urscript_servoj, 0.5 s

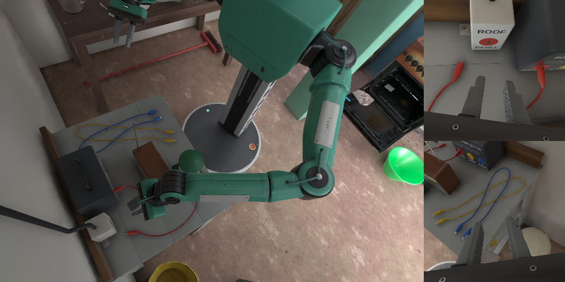R joints 3 56 21 144 -109 88 16, 442 -334 279, 64 30 -70, 42 -91 1, 30. L joints 79 26 -92 75 -108 48 25, 778 69 96, 45 -33 -83, -51 -86 7, 25. Torso joints 689. Base. Camera 833 242 923, -44 -16 -88, -63 76 18
servoj([0.0550, 0.9827, 0.3745, 2.5170, -1.8990, 1.5386, 0.2861]) # right
rq_move(186) # right
servoj([1.3841, 0.4540, -1.6062, 1.3176, -1.8882, 0.8376, 0.4443]) # left
rq_move(196) # left
set_torso([0.689])
set_base([0.000, 0.000, 0.0000])

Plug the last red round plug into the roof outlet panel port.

servoj([0.0540, 0.9823, 0.3746, 2.5148, -1.8995, 1.5381, 0.2842]) # right
servoj([1.2589, 0.6135, -1.5515, 1.3203, -1.8052, 0.4975, 0.0418]) # left
set_base([0.000, 0.000, -0.0002])
